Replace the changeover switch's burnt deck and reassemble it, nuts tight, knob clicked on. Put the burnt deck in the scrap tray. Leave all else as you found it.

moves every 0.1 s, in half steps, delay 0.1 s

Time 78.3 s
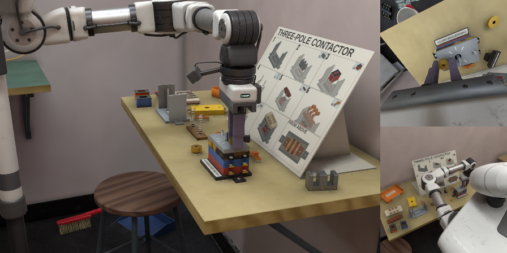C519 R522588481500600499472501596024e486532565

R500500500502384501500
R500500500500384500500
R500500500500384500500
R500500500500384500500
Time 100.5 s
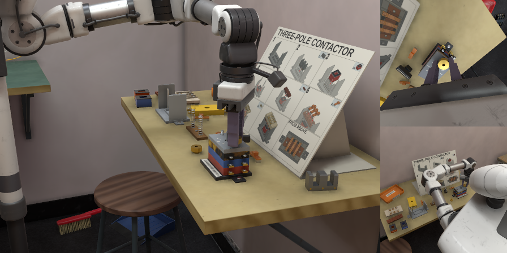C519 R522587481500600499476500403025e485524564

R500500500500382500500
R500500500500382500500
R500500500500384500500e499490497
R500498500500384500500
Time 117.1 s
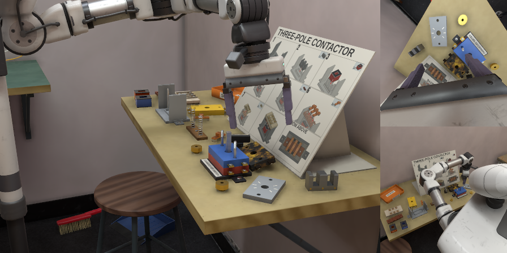C519 R534578482513599490408516535101e484521567

R499518566516598508500
R498532561514594509500
R499548549510584508500
R499556532506566507500
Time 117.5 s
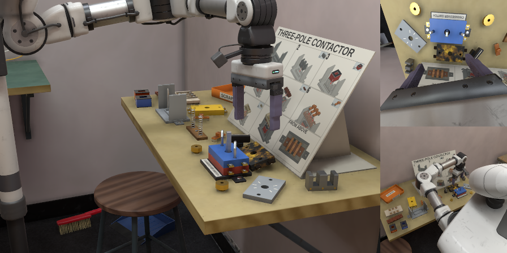C519 R534582495503600495450505587104e483525573

R499552515505536504500
R500540504
R500526500
R500516500
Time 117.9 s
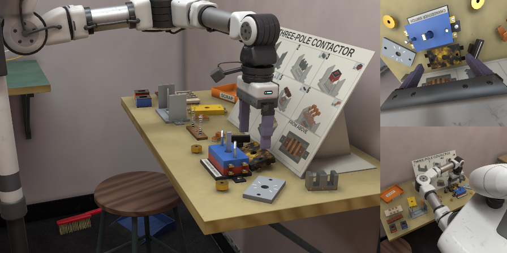C519 R533592498499600498471502596104e483530574

R500508500
hold
hold
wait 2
R498512499
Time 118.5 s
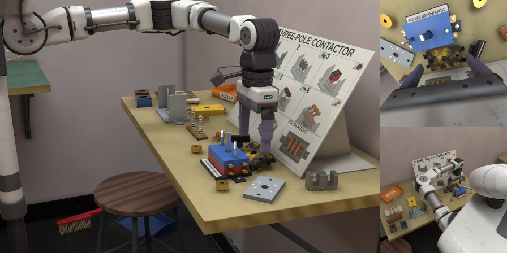C519 R533594498499600498471502596104e483531574

R496524500501500503500
R497532501503500503500
R500532500
R500526500
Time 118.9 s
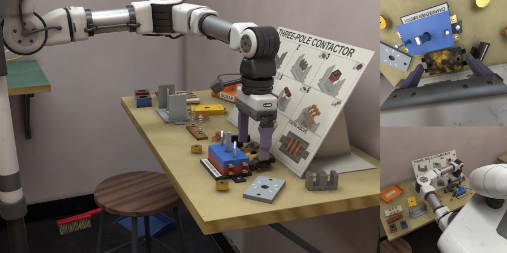C519 R533599498498600499471500596104e483533574

R500518500
R500510500
hold
hold
R500506500500500500481
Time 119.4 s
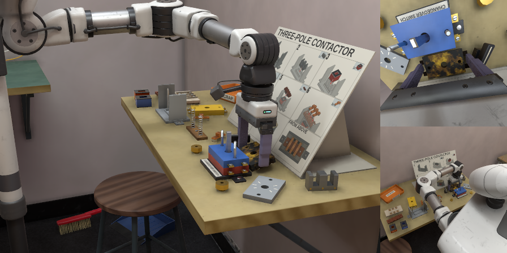C519 R533601498498600499471500596104e484535573

hold
hold
hold
hold
hold
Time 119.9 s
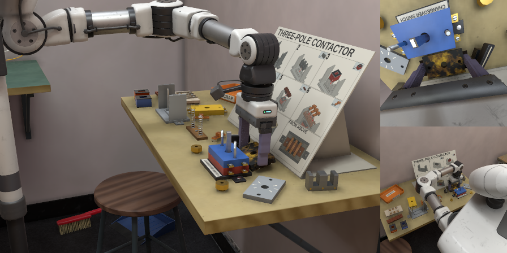C519 R533601498498600499471500596093e484535573

hold
R500506500500500500490
hold
hold
hold
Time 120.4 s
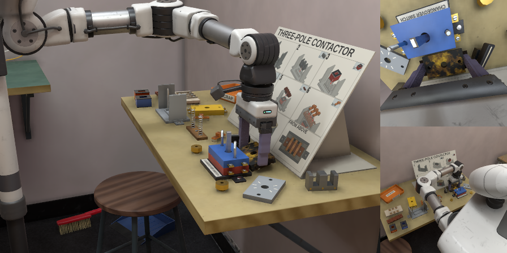C519 R533601498498600499471500596092e484535573

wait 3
R500494500
R500480500
R500466500
R500460500
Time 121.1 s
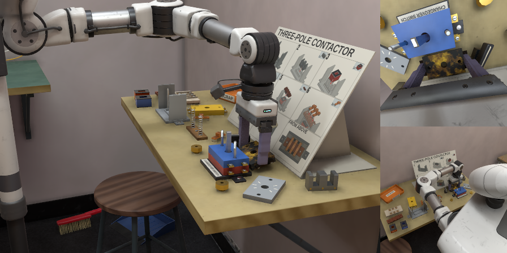C519 R533600498498600499471500596092e483534573

R500458500500496500500
R500456500500492500500
R501444503501482498500
R499428508501472498500
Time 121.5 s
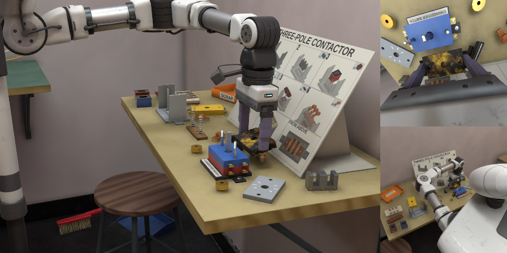C519 R533592498498600499468500595092e483530574

R493416525503460497500
R488414544503450497500
R477430573504440495500
R471452596502432494500
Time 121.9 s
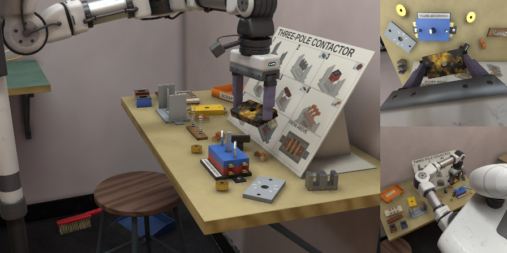C519 R532576503500600501444500583092e480520578

R465476615503424493500
R464490623501418492500
R468498627501412492500e424484593
R471500628499410491500
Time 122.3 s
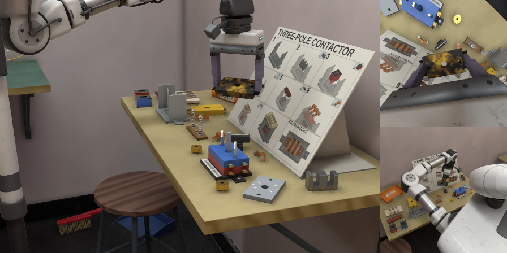C519 R525569525505600503409503542092e468512596

R479502629499408491500
R486500629498406489500
R492500629497404486500
R500500632495404485500
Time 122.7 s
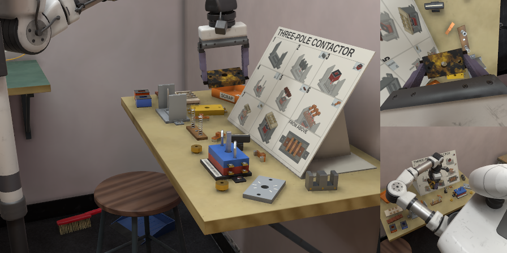C519 R520569552509599507403510477092e451510612

R509500631495406485500e434506544
R518498629493408485500e449530541
R530498626491410484500e463530531
R538500625491410484500
